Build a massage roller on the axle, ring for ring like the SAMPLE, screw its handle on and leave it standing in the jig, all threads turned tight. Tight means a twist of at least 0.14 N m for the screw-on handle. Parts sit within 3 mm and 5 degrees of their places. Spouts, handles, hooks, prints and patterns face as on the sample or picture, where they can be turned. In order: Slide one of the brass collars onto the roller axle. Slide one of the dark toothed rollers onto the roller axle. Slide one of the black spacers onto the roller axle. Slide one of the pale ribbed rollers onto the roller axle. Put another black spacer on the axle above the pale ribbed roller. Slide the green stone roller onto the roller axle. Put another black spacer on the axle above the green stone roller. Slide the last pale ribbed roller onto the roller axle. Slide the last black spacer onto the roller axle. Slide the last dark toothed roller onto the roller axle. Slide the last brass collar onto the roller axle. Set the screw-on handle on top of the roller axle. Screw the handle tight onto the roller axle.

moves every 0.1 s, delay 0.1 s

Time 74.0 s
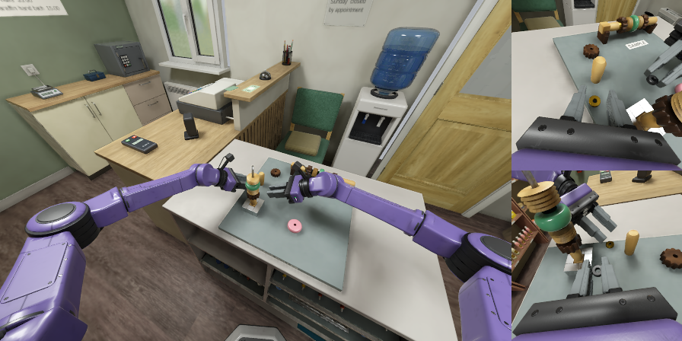C543 R514628361419550531536500593020e613590282 L494637379573557537546500411039e398586299

R497438493500516500500
R493439493499516500500e504457496
R487440493499515500500e499460499
R483442493499515500500e494463502
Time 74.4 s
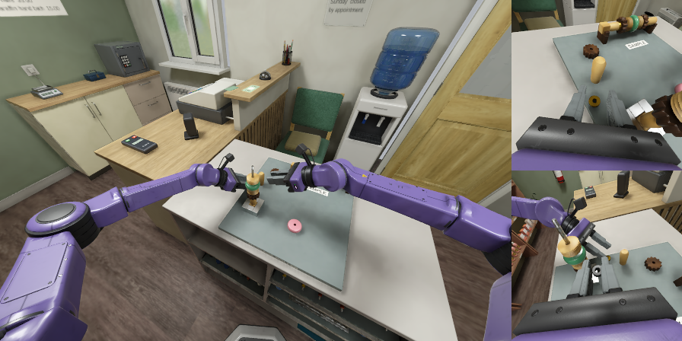C543 R513606359427550546553500585020e617574280 L494637379573557537546500411039e398586299

R476445494500515500500e487466508
R470451496500515501500
R467464497500514501500
R468479497500513501500
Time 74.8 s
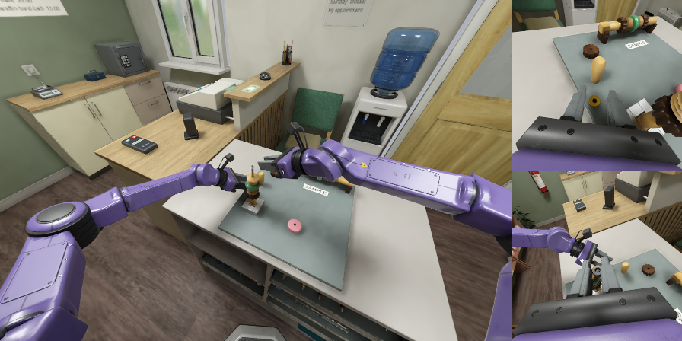C543 R504588357436550558567500574020e613562282 L494637379573557537546500411039e398586299

R477494497
R487503497
R496506498500501500500
hold
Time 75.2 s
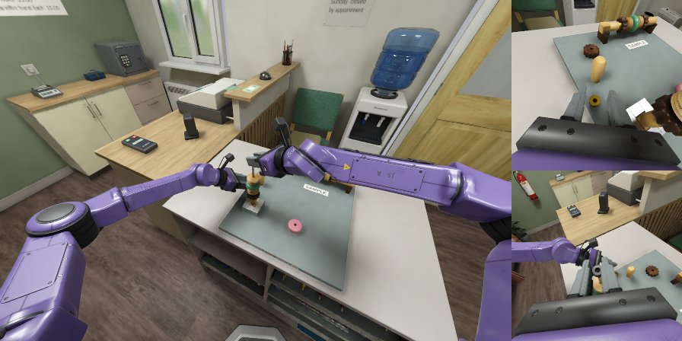C543 R497585356441550564573500568020e607558287 L494637379573557537546500411039e399586299

hold
hold
hold
R499502500
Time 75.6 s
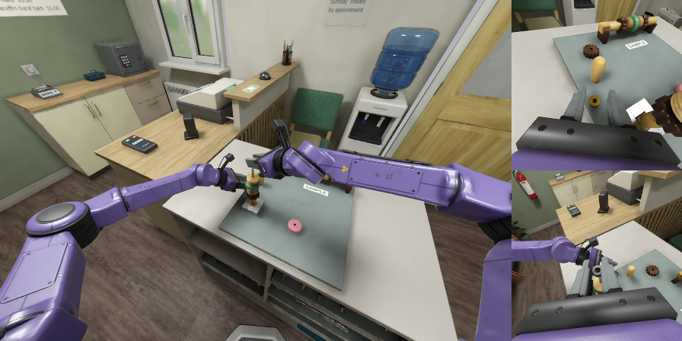C543 R497586356441550564573500568020e606558287 L494637379573557537546500411039e399586299

R500504500
R500507500
R500509500
R500516500
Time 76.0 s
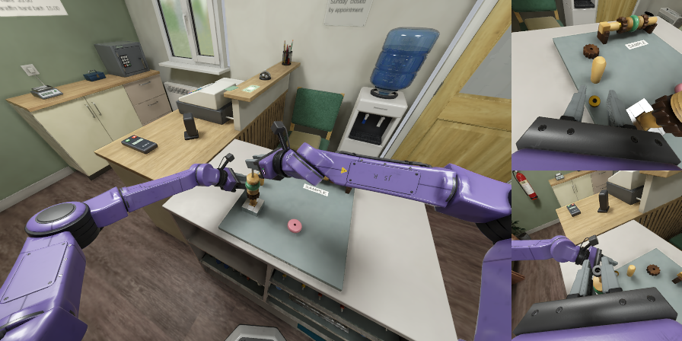C543 R497588356441550563573500568020e606558287 L494637379573557537546500411039e398586299

R500522500
R500525499
R500524499
R500520500
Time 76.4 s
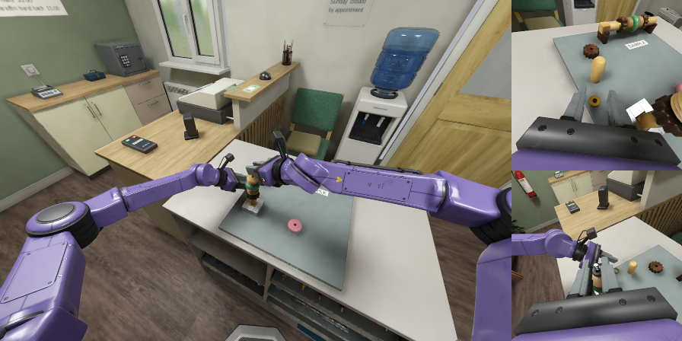C543 R497595356441550563573500568020e606562288 L494637379573557537546500411039e398586298

R500515500
R500509500
hold
hold
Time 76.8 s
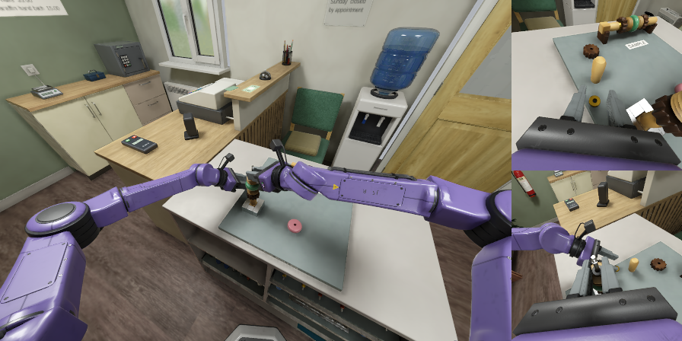C543 R497600356441550564573500568020e606565289 L494637379573557537546500411039e398586299

hold
R500501500499500500516
hold
R500501500
hold
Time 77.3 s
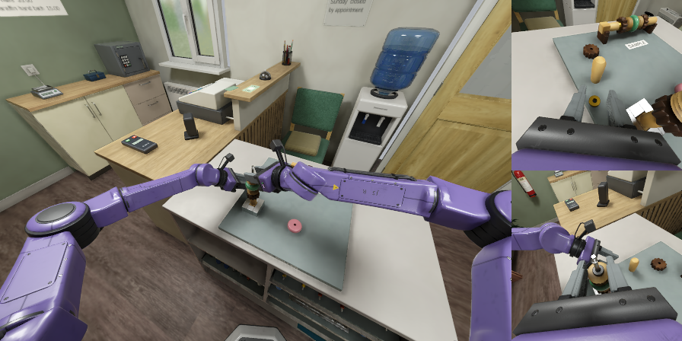C543 R497600356441550563573501568036e606565289 L494637379573557537546500411039e398586299

R502500499
R509498491500501500500
R519496484500502500500
R526496488500504500500
R530499500500507499500
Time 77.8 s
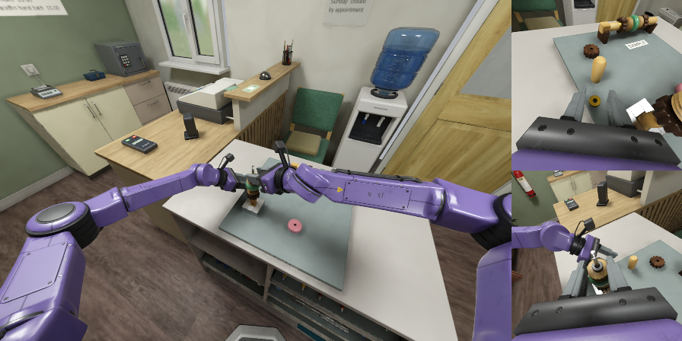C543 R499599353442550564574501567036e609565286 L494637379573557537546500411039e399586298

R530507521499510499500
R529515540499511499525
R526524552499512499500
R523530555499512499500
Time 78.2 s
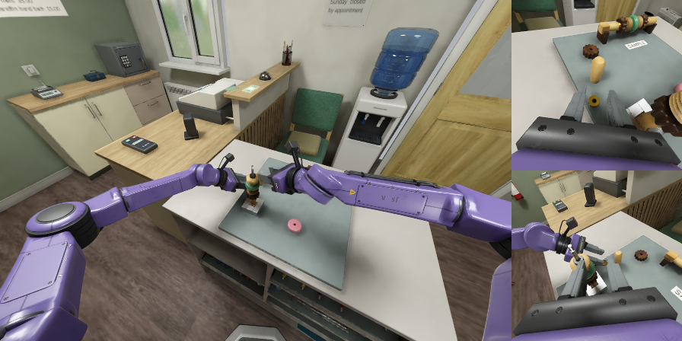C543 R510601358449551569580500559051e613565283 L494636380573557537546500411039e398586299

R519534554499513500500
R516536553499513500500
R515539552499513499500
R515540552499512499500
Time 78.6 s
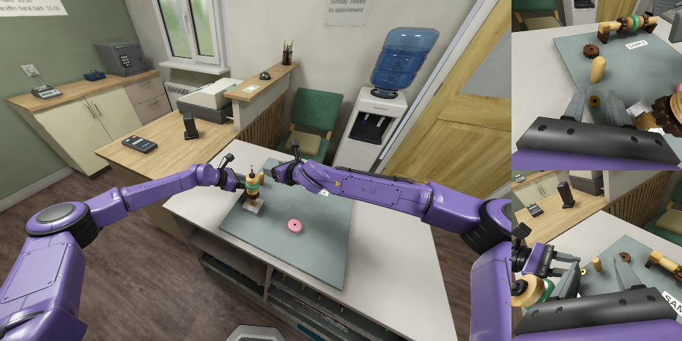C543 R517612377459552575588501547061e607570289 L494637379573558537546500411039e398586299

R515542550499512499500
R514543548500511500500
R511542540500510500500
R508537531500509499500
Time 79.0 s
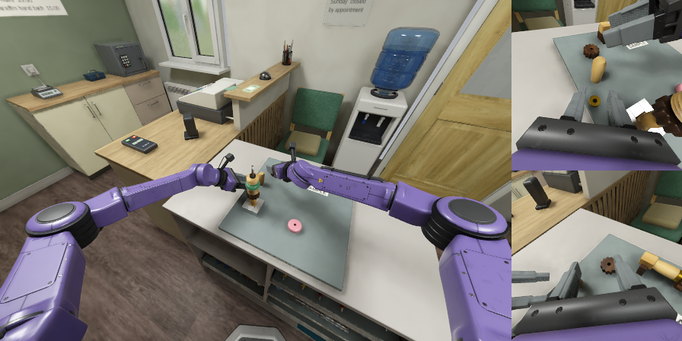C543 R522626395471554579594501534061e598578295 L494637379573558537546500411039e398586299

R504525519
hold
hold
hold
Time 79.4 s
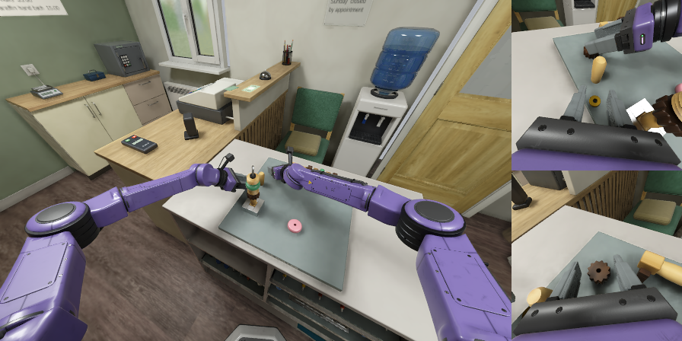C543 R524636403478554581596500527061e590584298 L494637379573558537546500411039e399586298

hold
R498508504
R497516508
R498520508
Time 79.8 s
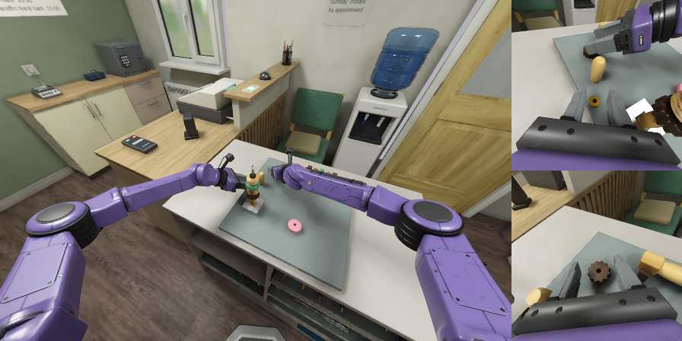C543 R524637404478554581596500527061e590584299 L494637379573557537546500411039e398586299

R499517505
R500510502
hold
hold
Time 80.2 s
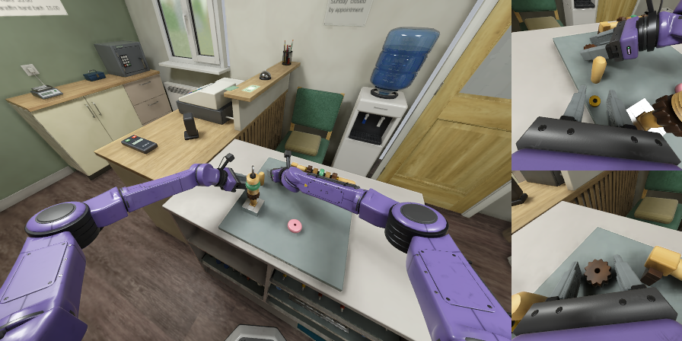C543 R523643406478554581596500527061e587588299 L494637379573557537546500411039e399586298

R500500500500501500460
R500500500500501500460
R500501500500500500460
R500501500500500500490
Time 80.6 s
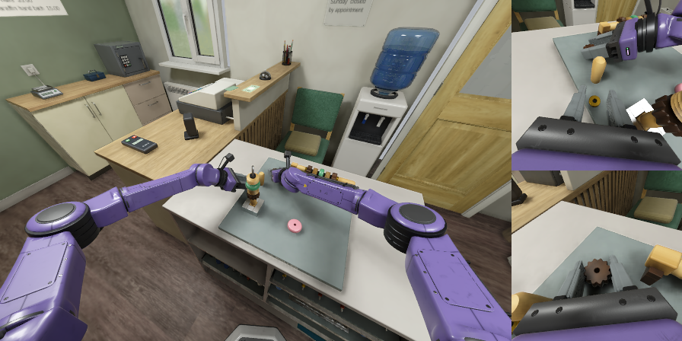C543 R523643406478554581597500526046e586588300 L494637379573557537546500411039e399586299

R500501500500500500490
R500501500500500500490
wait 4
R499484498500498500500
R497467495500496500500
R492450488500493501500
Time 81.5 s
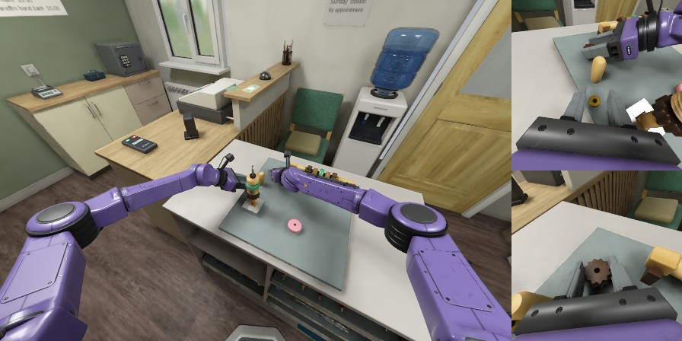C543 R523641406477554581596500527046e587587299 L494637379573557537546500411039e398586298

R488445479500491500500e521470493 Le500501500
R483443471500489500500
R480444466500489500500
R478446464499489500500
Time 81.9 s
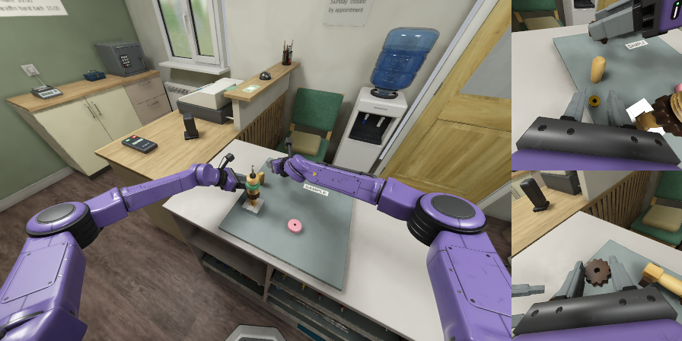C543 R519622398469554578593500537046e593577298 L494636379573557537546500411039e398586299

R478448463499489500500
R477448463500489500500
R476448463500489500500
R475448463500489500500
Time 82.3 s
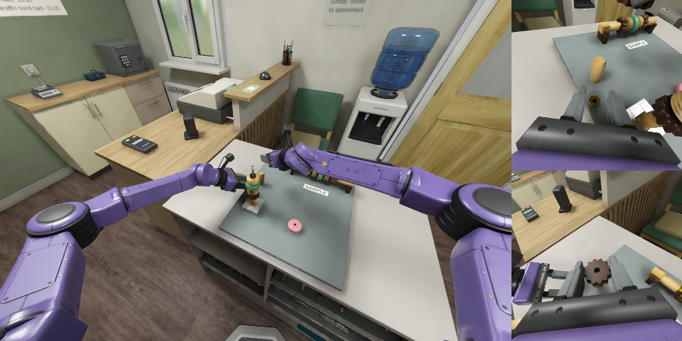C543 R511604386459554574587500549046e599566294 L494637379573557537546500411039e398586298

R474450462500489500500
R474456456500489500500
R474466450500489500500
R477479450499489500500
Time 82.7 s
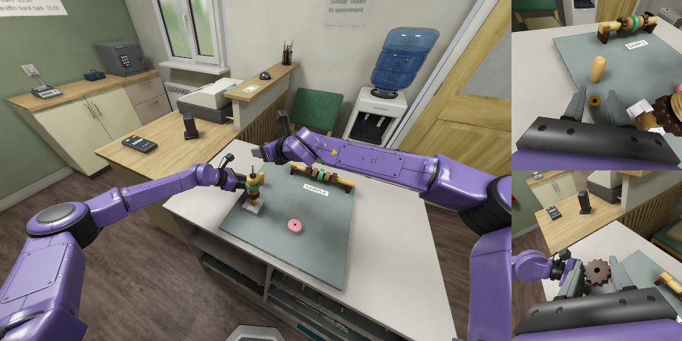C543 R502587372450554568580500559046e601557290 L494637379573557537546500411039e399586298

R480491455499490500500
R486502469
R492508483
R497508494500499501500
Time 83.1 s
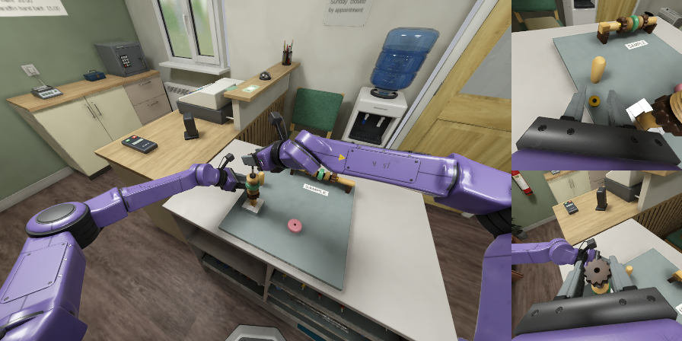C543 R496584358443554562574500567046e603554288 L494636380573557537546500411039e398586299

hold
R500501500
hold
hold
R500501500
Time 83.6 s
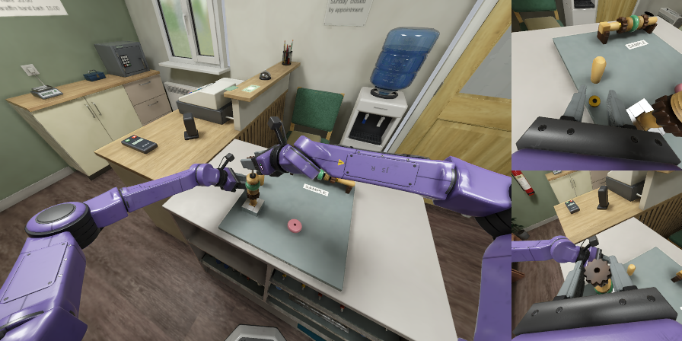C543 R496586357443554562574501568046e604555288 L494636379573557537546500411039e398586299

R501502500
R501505500
R501508500
R500518500
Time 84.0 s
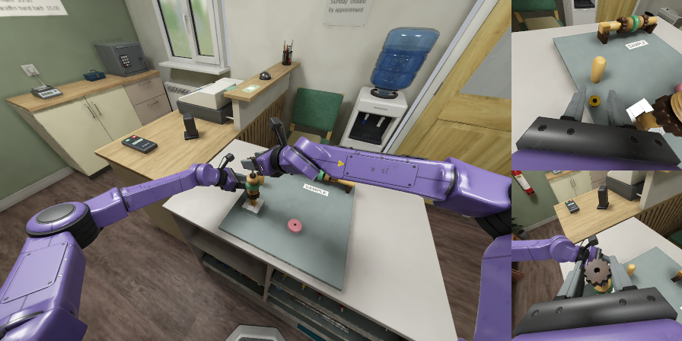C543 R496587357443554562574501568046e604556288 L494636379573557537546500411039e398586298

R500526500
R500528500
R500522500
R500513499
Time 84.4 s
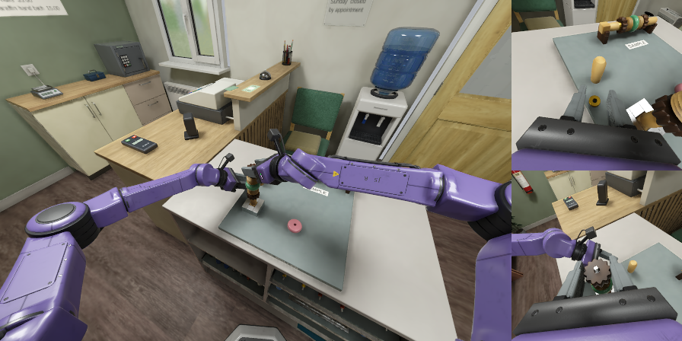C543 R496595357443554562574501568046e604559289 L494637379573557537546500411039e398586298

hold
hold
hold
hold
R500501500500500500515 L504509502
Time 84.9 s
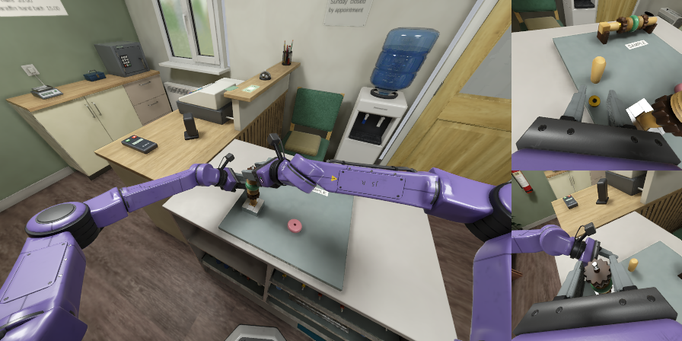C543 R496597357443553562574500568046e604560289 L494636380573557537546500411039e398586299

L508517504
L508521503
L505518502
L502510501
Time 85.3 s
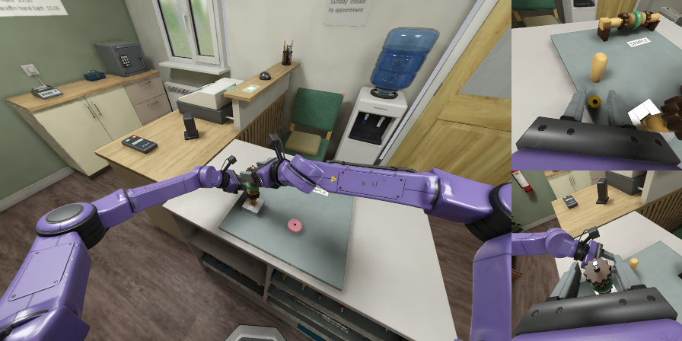C543 R496597357443553562574500568061e604561289 L496641380573558537546500411039e401589300

hold
hold
L500500500500500500461
hold
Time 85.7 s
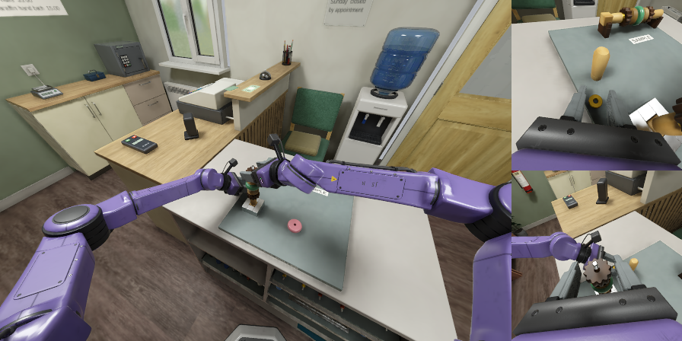C543 R496597357443553562574500568061e604561289 L496644381573557537546500411039e402590300

hold
hold
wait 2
R510497489 L499485500500499500500
R521495479500501500500 L498468500500498500500
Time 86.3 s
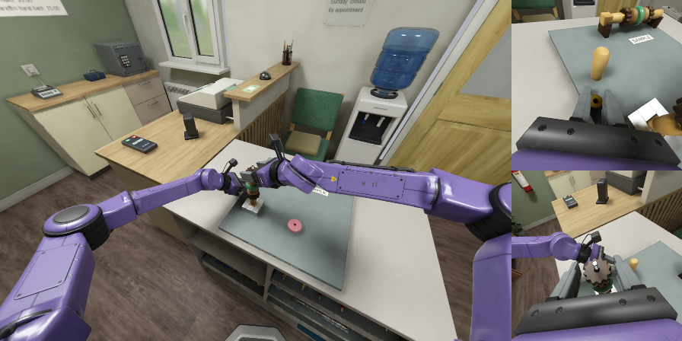C543 R496597357443553562574500568061e604561289 L496644381573557537546500411023e402590300

R530499475499505499500 L495450498500497500500
R535509478499509499500 L493441495500497500500
R538525486499515499500e520514484 L490437493500495500500
R541539494498519499500 L489437492500494500500
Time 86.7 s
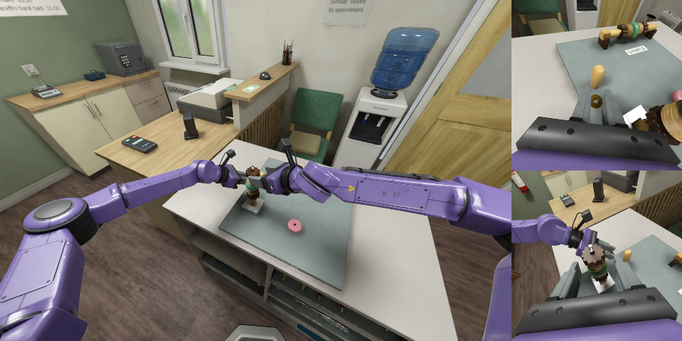C543 R504597350446554565577500564061e612560283 L495630380572557540549500413023e398582299

R544547499498522499500 L491437489500492500500
R545548500498523499500 L495437485500491500500
R540542499498521499500 L501439479500489500500
R532533498498518499500 L506441475500488500500
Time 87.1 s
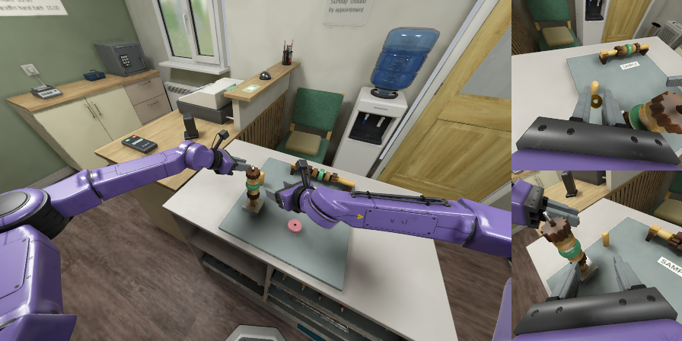C543 R520612348463556574590501544061e617567279 L492608376568557546556500417023e393570294

R519521498499511499500 L512447469500487500500e498471491
L517454465500487500500
R502503500 L519468463500488500500
L517482465500490500500
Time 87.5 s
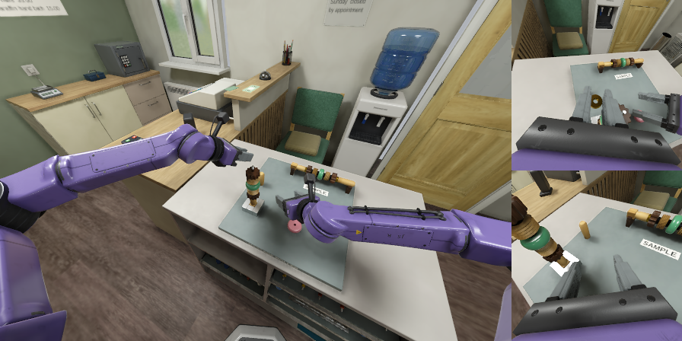C543 R528621348476557578596500529061e618571278 L495589366560557556568500427023e391559291

L511497474
L506506485499497500500
hold
hold
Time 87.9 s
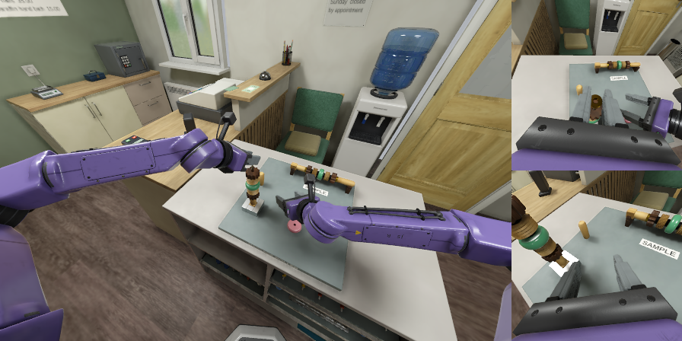C543 R528621348476557579596500529061e618571278 L499585357555557561574501433023e392555290

L500501500
hold
hold
L500502500
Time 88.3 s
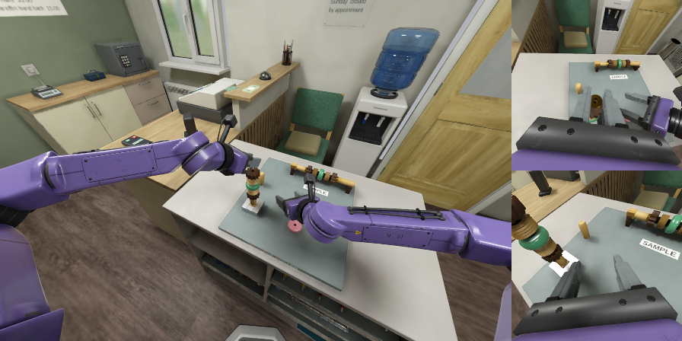C543 R528621348476557578596500529061e618571278 L500586356555558561574500433023e392555290

L500505501
L500507501
L500508500
L500510500
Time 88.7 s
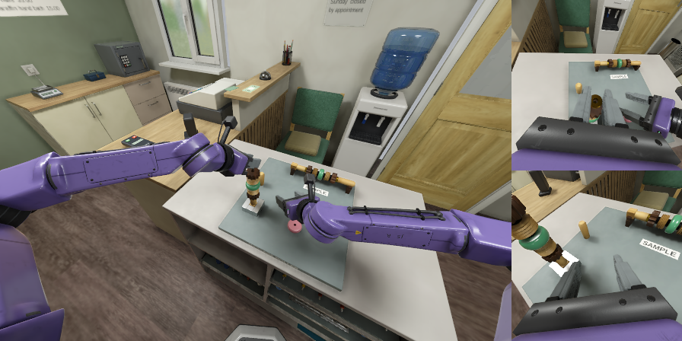C543 R528621348476557578596500529061e618571278 L500587356555558561574500433023e392555291

L500513500
L500513500
L500512500
L500507500
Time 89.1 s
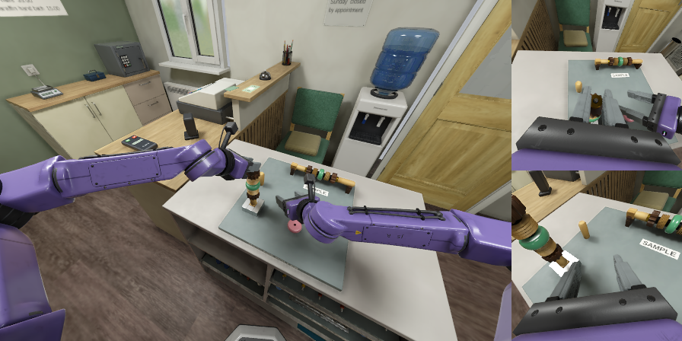C543 R528621348476557578596500529061e618571278 L500591357555558561574500433023e392557291

hold
L500501499
hold
hold
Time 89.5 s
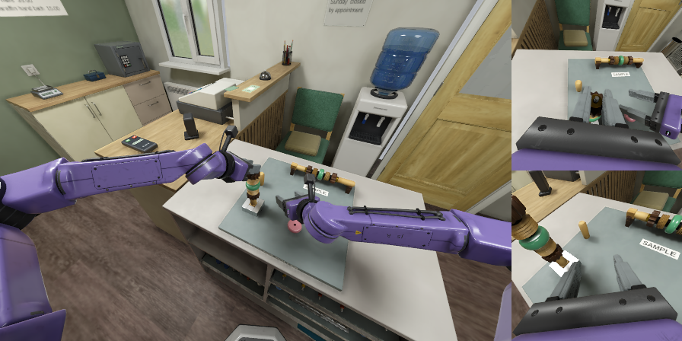C543 R528621348476557578596500529061e618571278 L500593357555558561574500433023e392558291

R493503513500497500500 L500501500500500500516
R486506528500494500500
R478509544500490500500
R473510553500487500500
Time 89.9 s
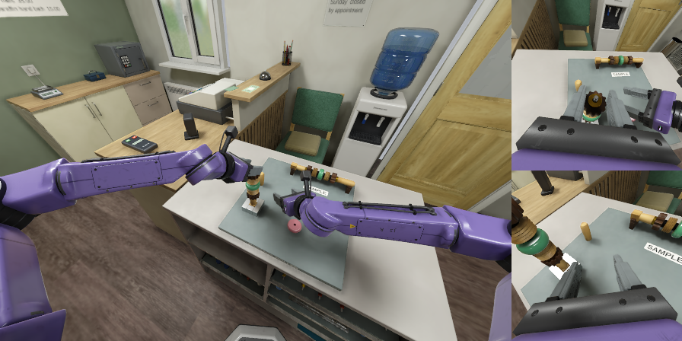C543 R525622354473557577594500533061e616571281 L500593357555557561574500433039e392558292

R470510557500485500500
R470510556500485500486 L499499498
R474512549500487501500 L491497490
R479514538501490501500 L483496482500499500500
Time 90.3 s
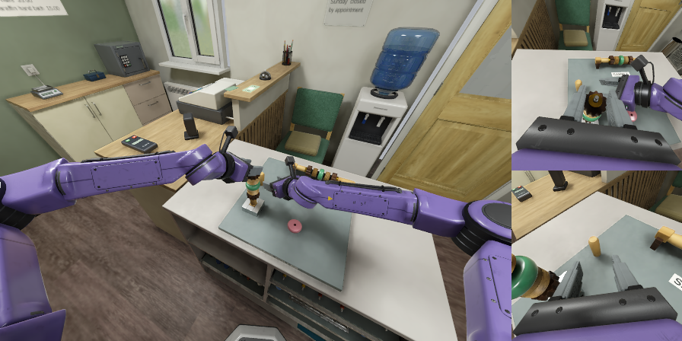C543 R515626373461558571588500548047e607572289 L499593356555558561574500433039e392558291

R487511523501494501500 L476499480500496500500
R494505510501497500500 L473506483500493500508
L471520492500489500500
L469532501500486500500
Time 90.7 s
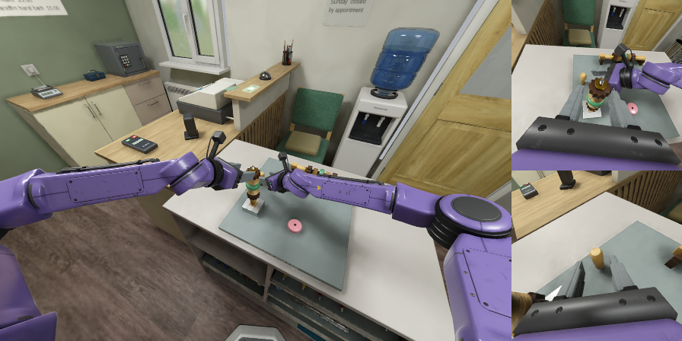C543 R511630381455557569584500554047e600574294 L491594350551557564578500437047e386559285

L466541508500483500500
L463544512499481500500
L462545514500480500500
L464544514500480500500
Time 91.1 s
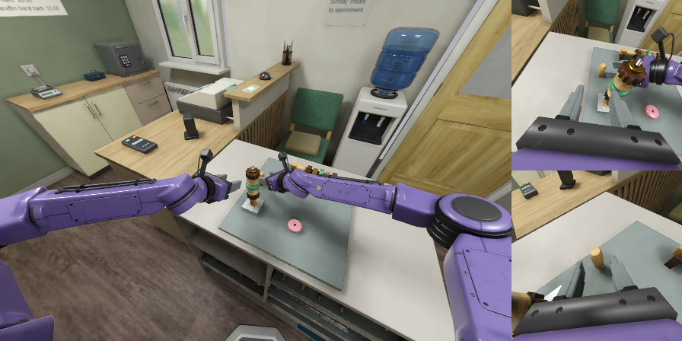C543 R511630381455557569584500554047e599574294 L479608353538557573589500454047e382564282

L469538512500481500500
R500500500 L475529510500484500500
L485517506500490501500
L493507502500495501500
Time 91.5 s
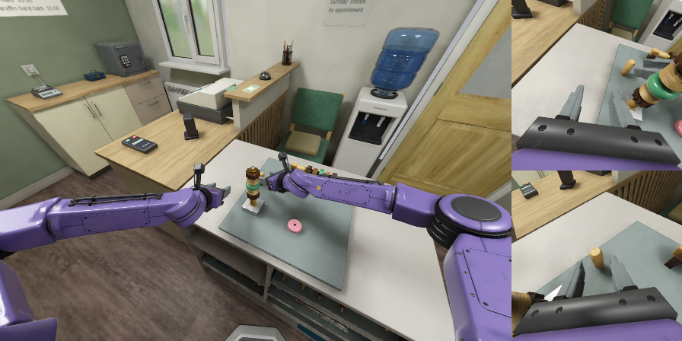C543 R511630381455557569584500554047e599574294 L469620357521557579597500474047e381569282

L498501500
hold
L500500500
R499501502
R494506509
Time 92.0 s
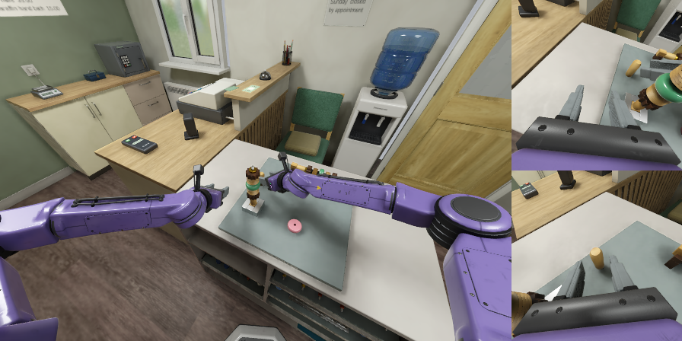C543 R510630381455557569584500554047e599574295 L468621357519558580597500477047e382569283

R489511516
R487513520
R488512519
R490510516
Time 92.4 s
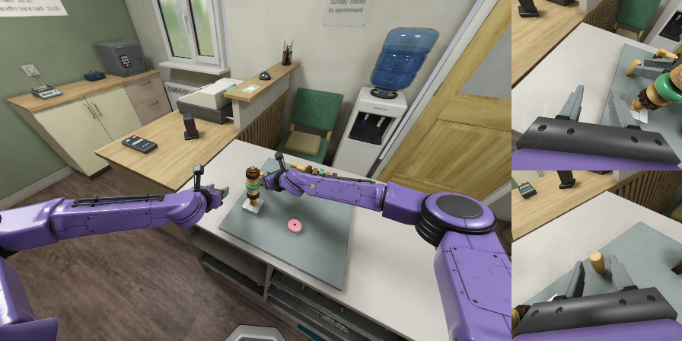C543 R508633385455557569584500554047e594576297 L468621357519558580597500477047e382569283

R493508512
R496504508
hold
hold
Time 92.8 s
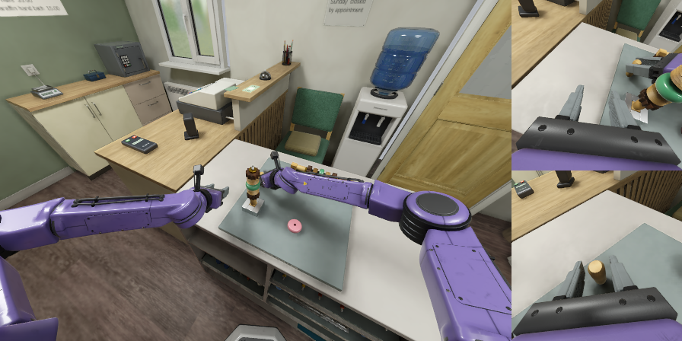C543 R505636390455557569584500554047e589578299 L468621357519558580597500477047e382569283

R499500499500500500460
R500500499500500500460
R500500499500500500465
hold
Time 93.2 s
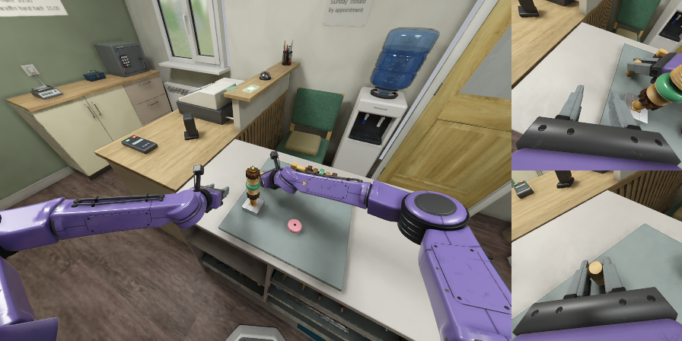C543 R504636390455557569584500554025e589578300 L468621357519558580597500477047e382569283

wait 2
R502484499
R504466498
R508447495500499500500e515469492
R513439490500498500500
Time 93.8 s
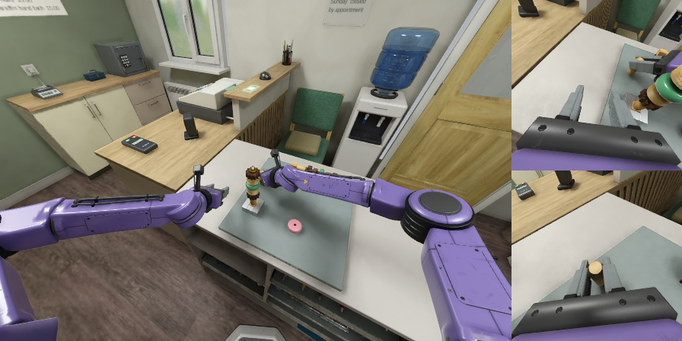C543 R505631390455557569584500554025e590575299 L468621357519558580597500477047e382569283

R515436485500497500500
R514435481
R508436476
R500437473499501500500
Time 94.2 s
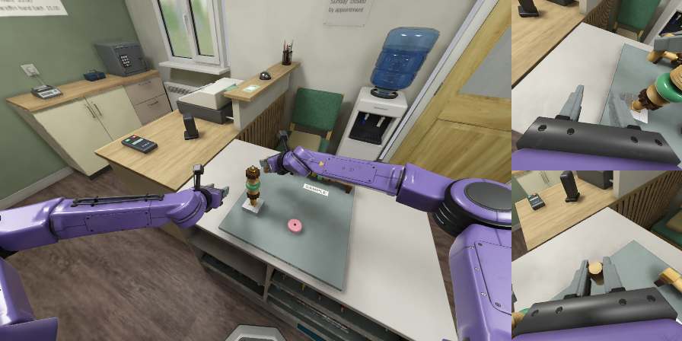C543 R510610386454557568583500556025e597563294 L468621357519558580597500477047e382569283

R490439470499503500500
R481442468500505500500
R473448465500506500500
R469456462500507500500
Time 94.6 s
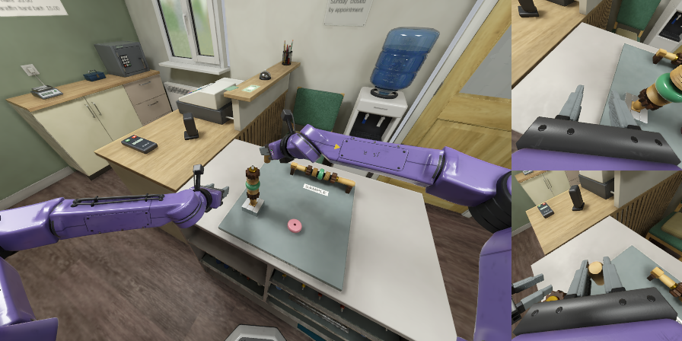C543 R508588376455557569584501554025e600551289 L468621357519558580597500477047e382569283

R472470460500507500500
R477483460500505500500
R486497471
R493506484
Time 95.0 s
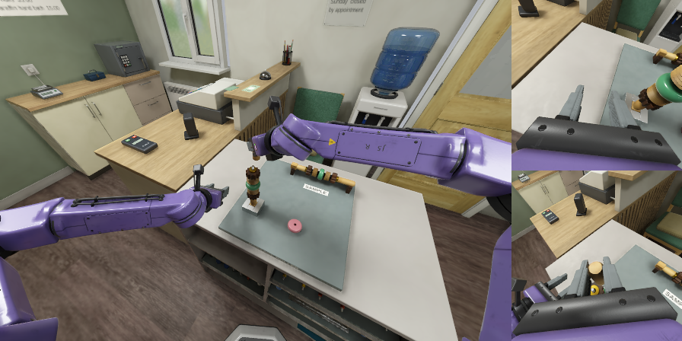C543 R498576362461557572588500547025e596541286 L468621357519558580597500477047e382569283

R498508494
hold
hold
hold
